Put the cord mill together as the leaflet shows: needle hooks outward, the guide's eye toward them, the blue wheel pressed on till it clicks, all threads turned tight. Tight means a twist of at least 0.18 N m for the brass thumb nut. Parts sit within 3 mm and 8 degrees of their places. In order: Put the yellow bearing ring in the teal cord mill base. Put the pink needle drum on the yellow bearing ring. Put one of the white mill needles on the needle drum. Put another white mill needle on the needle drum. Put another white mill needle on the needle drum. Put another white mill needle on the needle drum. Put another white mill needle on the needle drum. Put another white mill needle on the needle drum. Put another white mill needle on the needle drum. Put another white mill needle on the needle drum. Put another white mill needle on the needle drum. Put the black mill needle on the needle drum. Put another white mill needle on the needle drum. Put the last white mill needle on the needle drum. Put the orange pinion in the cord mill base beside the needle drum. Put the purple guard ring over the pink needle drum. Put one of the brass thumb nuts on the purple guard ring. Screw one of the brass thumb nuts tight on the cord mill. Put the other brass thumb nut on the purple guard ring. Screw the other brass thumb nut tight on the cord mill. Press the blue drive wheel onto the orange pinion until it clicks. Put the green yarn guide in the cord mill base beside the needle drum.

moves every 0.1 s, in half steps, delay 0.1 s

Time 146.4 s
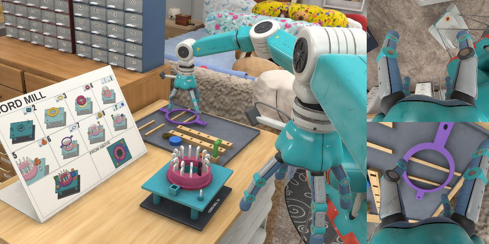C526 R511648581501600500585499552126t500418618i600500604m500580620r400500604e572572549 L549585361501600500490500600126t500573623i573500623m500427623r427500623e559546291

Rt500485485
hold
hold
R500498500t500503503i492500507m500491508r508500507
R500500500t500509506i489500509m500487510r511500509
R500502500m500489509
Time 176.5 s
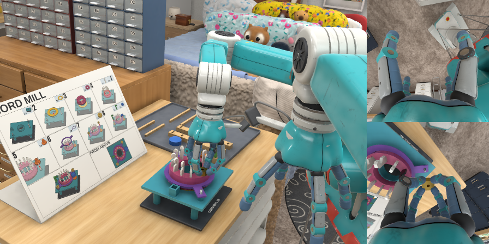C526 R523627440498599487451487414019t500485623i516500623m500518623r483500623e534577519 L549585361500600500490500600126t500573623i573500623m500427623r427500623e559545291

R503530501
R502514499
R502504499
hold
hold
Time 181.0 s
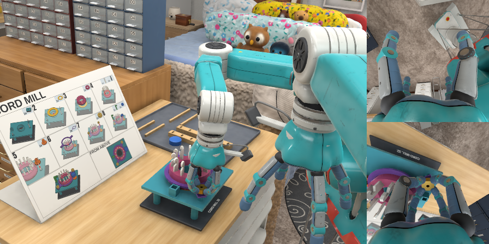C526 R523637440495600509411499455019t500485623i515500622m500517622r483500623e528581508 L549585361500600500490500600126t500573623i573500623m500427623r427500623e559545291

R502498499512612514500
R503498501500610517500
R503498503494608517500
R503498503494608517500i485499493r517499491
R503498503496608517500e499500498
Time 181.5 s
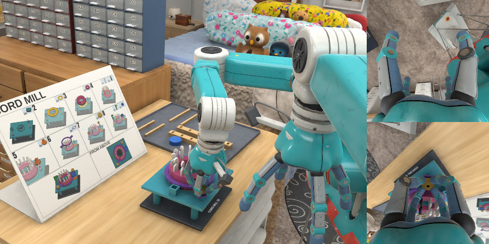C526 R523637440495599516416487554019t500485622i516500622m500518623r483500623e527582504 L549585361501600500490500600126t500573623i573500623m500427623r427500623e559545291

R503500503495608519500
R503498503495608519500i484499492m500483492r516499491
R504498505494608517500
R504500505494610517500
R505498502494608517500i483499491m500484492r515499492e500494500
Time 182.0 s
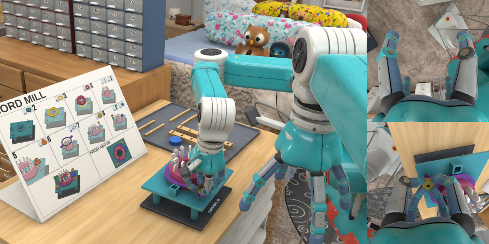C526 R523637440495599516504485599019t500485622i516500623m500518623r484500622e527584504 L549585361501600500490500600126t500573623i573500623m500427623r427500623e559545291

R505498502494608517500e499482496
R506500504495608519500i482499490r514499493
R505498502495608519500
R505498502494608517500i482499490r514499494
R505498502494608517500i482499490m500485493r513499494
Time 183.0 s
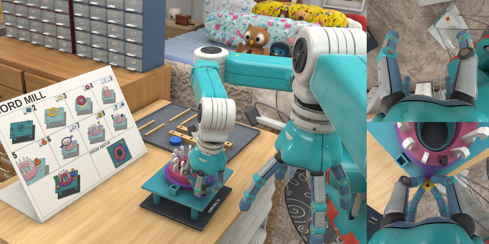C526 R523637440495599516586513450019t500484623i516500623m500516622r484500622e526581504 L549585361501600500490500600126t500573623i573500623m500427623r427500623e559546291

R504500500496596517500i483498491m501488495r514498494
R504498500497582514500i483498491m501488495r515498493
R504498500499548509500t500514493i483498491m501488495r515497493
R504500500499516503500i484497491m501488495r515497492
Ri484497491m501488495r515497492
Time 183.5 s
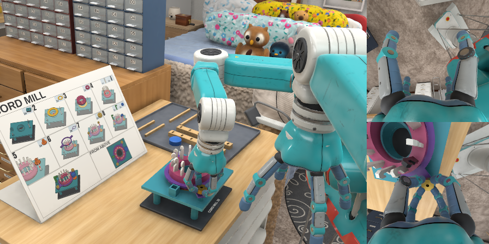C526 R523637440495598517542517411019t500484623i515500622m500516622r483500623e526583504 L549585361501600500490500600126t500573623i573500623m500427623r427500623e559546291

Ri484497491m501488495r515497492
Rt500511495i488498494m501491497r512498495
R504500500502496499500t500504498i496499498m500497499r504499498
R504500500502488499500t500499500i501500500m500501500r499500500
R504498500502466495500t500498500i502500500m500502500r498500500
R503498501504440490500t500497500i503500500m500503500r497500500
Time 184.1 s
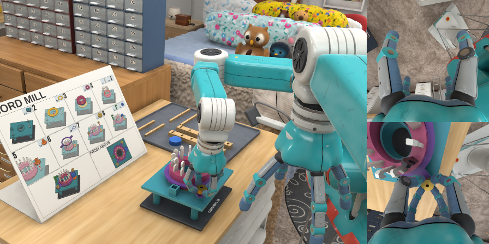C526 R523637440495598517548517414022t500482624i516500623m500518622r481500623e526583504 L549585361501600500490500600126t500573623i573500623m500427623r427500623e559546291

R503496501506416487500t500496500i504500500m500504500r497500500e499486498
R502496499506400483500t500495499i505500500m500506500r496500499
R502496499506392483500m500503501r497500500
R502496499506390483500r499500500
R500496500506390483500i502500501
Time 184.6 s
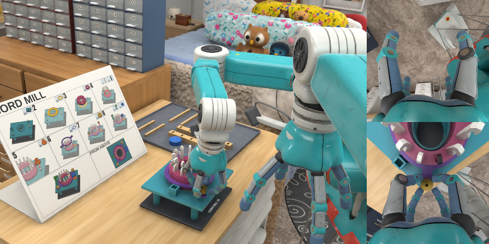C526 R524637440494598517598509482033t500477623i521500622m500523623r477500623e526580504 L549585361501600500490500600126t500573623i573500623m500427623r427500623e559545291

R500496500507388480500
R501496502507390480500t500501500
R503498501505390481500
R502498499506390483500
R502498499506390483500
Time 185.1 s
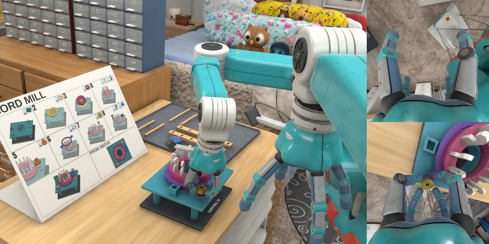C526 R523637440495599516565491575032t500477623i523500623m500523623r477500623e526579504 L549585361501600500490500600126t500573623i573500623m500427623r427500623e559545291

R502498499505390481500
R503496501505390481500e501488502
R501496502506390483500
R500496500506390483500
R500498500508390482500
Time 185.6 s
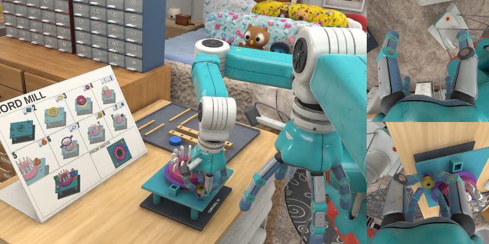C526 R523637440495599516467483593032t500477623i523500623m500523623r477500623e526577504 L549585361501600500490500600126t500573623i573500623m500427623r427500623e559545291

R502498499508388482500
R502498499505388481500
R502498499505390481500
R501498502508390482500
R502496499508390482500
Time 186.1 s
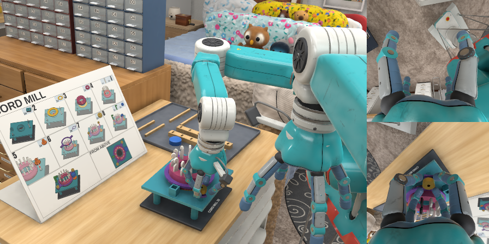C526 R523637440495599516402492517032t500477623i523500623m500523623r477500623e526576504 L549585361501600500490500600126t500573623i573500623m500427623r427500623e559545291

R502496499505390481500
R503498501505390481500
R501498502508390482500e499490498
R500496500508392482500
R502496499506402483500
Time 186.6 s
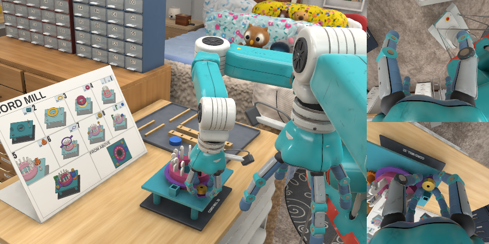C526 R523637440495598517436510424032t500477623i523500623m500523623r477500623e526574503 L549585361501600500490500600126t500573623i573500623m500427623r427500623e559545291

R502498499503418486500
R502498499501450493500
R502498499501482497500
hold
hold
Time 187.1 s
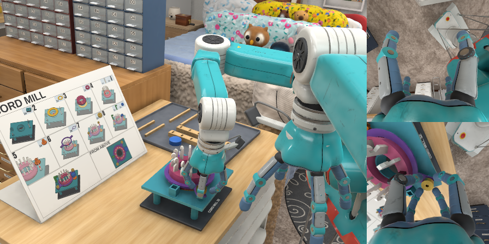C526 R523637440495598517481516403032t500477623i523500623m500523623r477500623e526574503 L549585361501600500490500600126t500573623i573500623m500427623r427500623e559545291

R501496502501504502500t500504500i495500500m500495500r504500500
R501496502501508502500i494500500
R502498499499510503500t500505500m500495500r505500500
R502498499499514503500t500505500i494500499r505500500
R502498499498532505500t500505500i494500499m500500499r505500500
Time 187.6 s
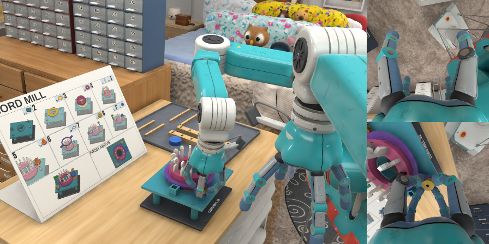C526 R523637440495598517475515404024t500482623i518500624m500519624r480500623e526574503 L549585361501600500490500600126t500573623i573500623m500427623r427500623e559545291

R500498500497556510500t500505500i494500500r499500500
R500498500495582515500t500502499i496500498m500494498r505500498
R499498498494600517500t500506497i490500495m500487496r511500495
R499498498492608518500t500510494i484500491m500483493r517500492e501500502
R500498500492610518500t500511494i483500490m500483492r517500491
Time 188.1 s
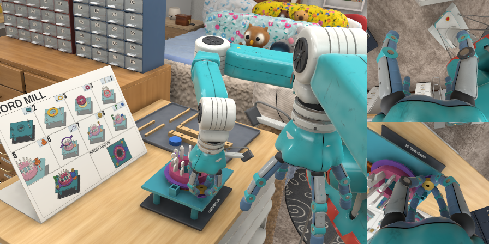C526 R523637440495598517419506442020t500484623i516500623m500517623r482500623e526575503 L549585361500600500490500600126t500573623i573500623m500427623r427500623e559545291

R500496500495610519500m500484492
R500496500495610519500t500508496i486500493m500486493r514500493
R500496500493610520500t500506497i489500495m500488495r511500495
R500496500493610520500t500507496i487500493m500487493r513500493
R501496502495610519500t500506497i488500494m500488494r511500495
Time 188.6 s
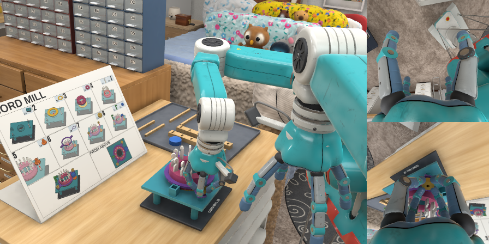C526 R523637440495599516409489540019t500485622i516500623m500518624r483500623e526577504 L549585361501600500490500600126t500573623i573500623m500427623r427500623e559545291

R501498502495610519500e499500498
R503498501495608519500i487500493m500487493r511500495
R503496501495608519500t500508497i485500493m500485492r513500494
R503498501493610520500t500509496i484500491m500483491r514500493
R503498501493610520500i483500491r515500493
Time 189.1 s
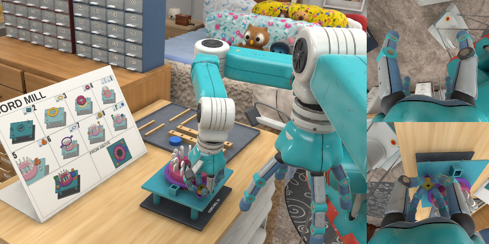C526 R523637440495599516490483598019t500485622i516500623m500517623r483500622e526578504 L549585361501600500490500600126t500573623i573500623m500427623r427500623e559546291

R503498501495610519500
R503498501495610519500r514499493
R503498501495610519500i482499490m500483491r513499494
R503498501495610519500
R504498499495610519500e499500496
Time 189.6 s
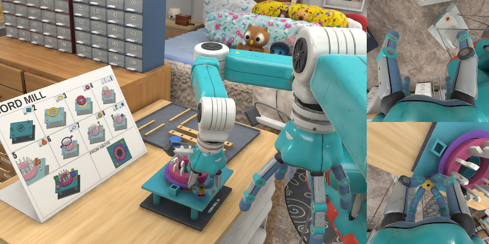C526 R523637440494599516581495558019t500484623i516500623m500517623r484500622e526580504 L549585361501600500490500600126t500573623i573500623m500427623r427500623e559546291

R504498499495608519500
R502498499494610517500
R502500499492610518500i482499490m501484492r512499495
R502498499495610519500
R502498499495608519500i482499490m501485493r512499495
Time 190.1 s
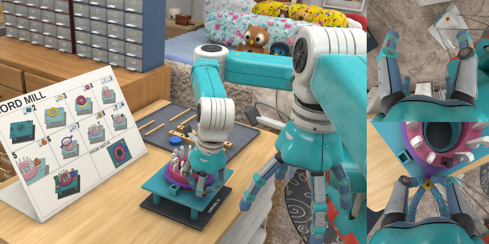C526 R523637440495599516591511460019t500484623i516500623m500516622r484500622e526581504 L549585361501600500490500600126t500573623i573500623m500427623r427500623e559546291

R502500499496598517500t500511494i482498490m501485492r513498494
R502500499495582515500i482498490m501485493r513498494
R502500499497550510500i483498490m501486493r513498494
Ri483498490m502486493r513498494
Ri483498491m502486493r514498494
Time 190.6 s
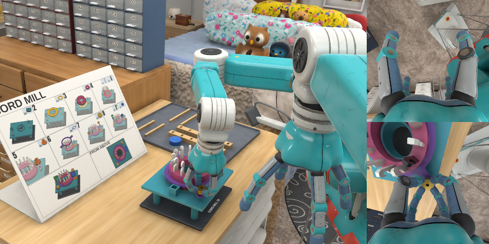C526 R523637440495598517542517411019t500484623i515500623m500516622r483500623e526583504 L549585361501600500490500600126t500573623i573500623m500427623r427500623e559546291

Ri484498491m502486493r514497494
Rt500508496i487498494m501489496r510498496
R502498499500496500500t500503499i496499498m500496499r504499499
R502498499501488497500t500499500i501500500m500501500r499500500
R502500499502466495500t500498500i502500500m500502500r498500500
R502500499504440490500t500497500i503500500m500503500r497500500
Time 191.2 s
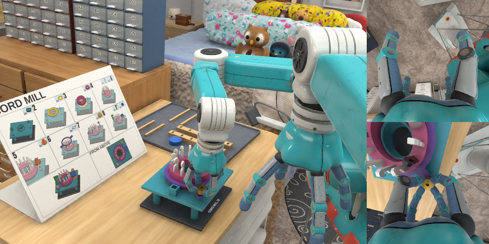C526 R523637440495598517552517416022t500482623i517500623m500517622r481500623e526583504 L549585361501600500490500600126t500573623i573500623m500427623r427500623e559546291

R500498500506416487500t500496500i504500500m500504500r496500500
R500498500506400483500m500504500
R500496500506392483500t500498499m500502499r498500499e499484498
R502496499506390483500i502500499m500501500
R503496501505390481500t500499500i502500500m500501501r499500500
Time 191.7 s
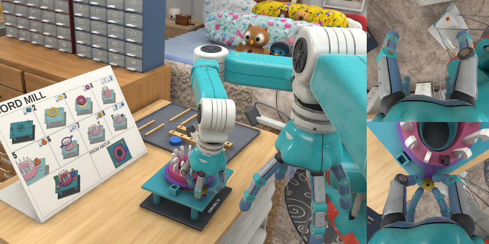C526 R523637440494598517599507492030t500478623i521500623m500521622r478500623e526580503 L549585361501600500490500600126t500573623i573500623m500427623r427500623e559546291

R503498501505390481500i502500500m500502501
R500498500506390483500
R502498499506390483500
R502498499507390480500
R503498501507390480500
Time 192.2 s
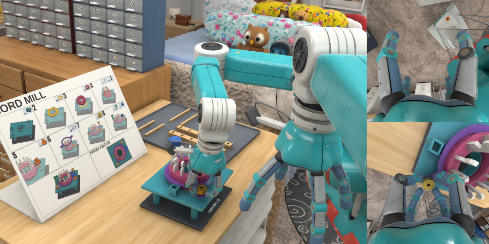C526 R523637440495598516557489581033t500477623i523500623m500523623r477500623e526579504 L549585361501600500490500600126t500573623i573500623m500427623r427500623e559546291

R500496500506388483500
R500496500506388483500
R503496501506390483500
R503498501505390481500
R500498500507390480500e499488498
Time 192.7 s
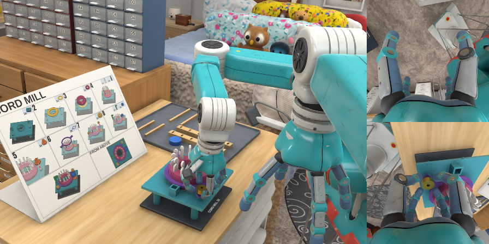C526 R523637440495599516457483589033t500477623i523500623m500523623r477500623e526578504 L549585361501600500490500600126t500573623i573500623m500427623r427500623e559546291

R500498500508390482500
R502496499506390483500
R503496501505390481500
R503498501505390481500
R502498499508390482500
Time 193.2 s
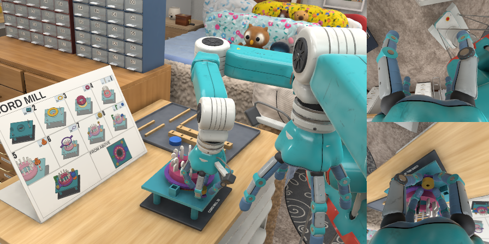C526 R523637440495599516400494506033t500477623i523500623m500523623r477500623e526576504 L549585361501600500490500600126t500573623i573500623m500427623r427500623e559545291

R500498500508390482500
R500498500505390481500
R503498501505390481500
R503496501506392483500
R502496499507400484500
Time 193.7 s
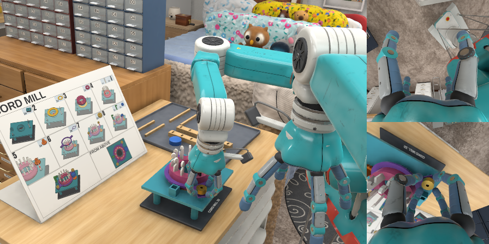C526 R523637440495599516444511418033t500477623i523500623m500523623r477500623e526575503 L549585361501600500490500600126t500573623i573500623m500427623r427500623e559545291

R502498499506416487500
R502498499503450492500
hold
hold
hold
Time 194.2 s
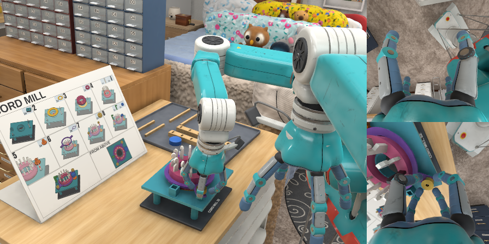C526 R523637440495598517481516403033t500477623i523500623m500523623r477500623e526575503 L549585361501600500490500600126t500573623i573500623m500427623r427500623e559545291

R500496500500504500500t500505500i496500500m500496500r505500500
R500496500500508500500
R502498499499510503500t500505500i496500500r505500500
R503498501499514503500t500505500i495500500m500496500r505500500
R503498501498532505500t500501500m500496500r505500500e501494502
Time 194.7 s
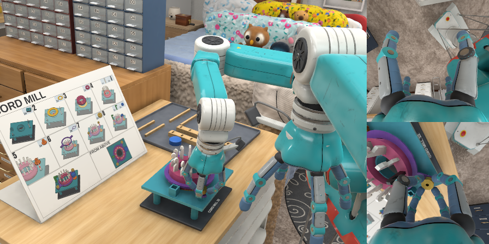C526 R523637440495598517473515405024t500482624i519500623m500519623r481500623e526575503 L549585361501600500490500600126t500573623i573500623m500427623r427500623e559545291

R500498500497556510500i495500500m500496500r500500499
R502498499495582515500t500502499i499500500m500499500r502500499
R502498499494600517500t500508497i493500497m500494497r508500496
R501498502494608517500t500511495i488500494m500490495r515500494
R501498502492610518500m500489495
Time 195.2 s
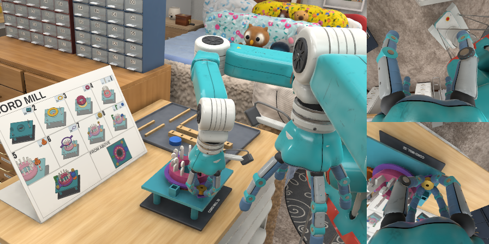C526 R523637440496598517413504451020t500483623i517500623m500517623r483500623e526575503 L549585361501600500490500600126t500573623i573500623m500427623r427500623e559545291

R500496500493610520500t500509496
R500496500495610519500m500489495r513500494
R500498500495610519500e499500498
R500498500495610519500
R500496500493608520500
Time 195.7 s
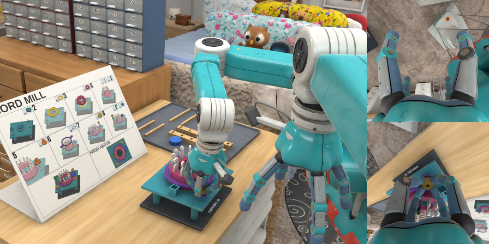C526 R523637440496599517414488550020t500484623i516500623m500517623r483500623e526576503 L549585361501600500490500600126t500573623i573500623m500427623r427500623e559545291

R501498502493610520500t500509496i487500493m500487493r515500493
R501498502493610520500t500510496i486500493m500486493r516500492
R502498499495610519500t500511495i485500491m500485491r517500491
R502500499495610519500i484500491m500485492
R501500502495610519500e499502498
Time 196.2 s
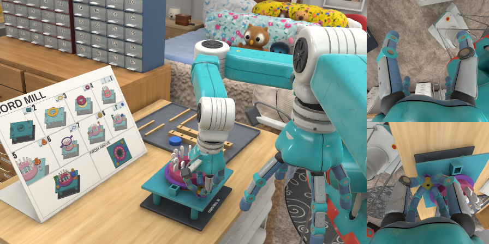C526 R523637440495599516501484599019t500484623i516500623m500517622r484500623e526578504 L549585361500600500490500600126t500573623i573500623m500427623r427500623e559545291

R503500501495610519500
R502500499495608519500
R503500501493608520500
R503500501493610520500
R502500499494610517500
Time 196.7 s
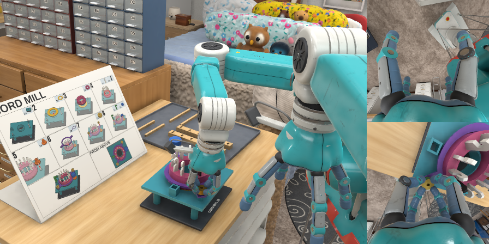C526 R523637440494599516587497550019t500484623i514500621m500516622r484500622e526579504 L549585361500600500490500600126t500573623i573500623m500427623r427500623e559546291

R500502500494610517500i488500494
R500502500495610519500
R502502499495610519500e499504498
R503504501492610518500
R501504502492608518500
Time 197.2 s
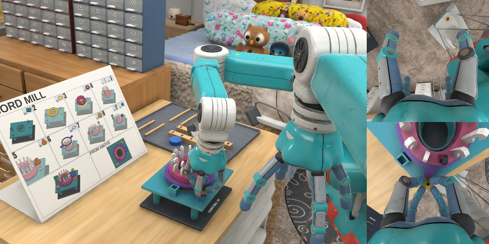C526 R523637440495598517586513451017t500486622i514500621m500516622r484500623e526581503 L549585361500600500490500600126t500573623i573500623m500427623r427500623e559545291

R501504502494598517500
R500504500495582515500
R500506500497550508500
R501506502t500507496i487500494
hold
